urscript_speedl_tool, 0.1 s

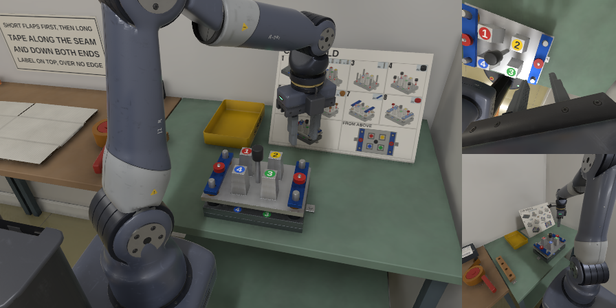R 133 461 660, 0 100 0, 94 0 34, 39. Base. Camera 681, -3 61 80, 100 5 0

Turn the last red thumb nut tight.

speedl(in_tool([0.000, 0.000, 0.000, 0.00, 0.00, 0.00]), a=5)
rq_move(165)
set_base([0.000, 0.000, 0.00])
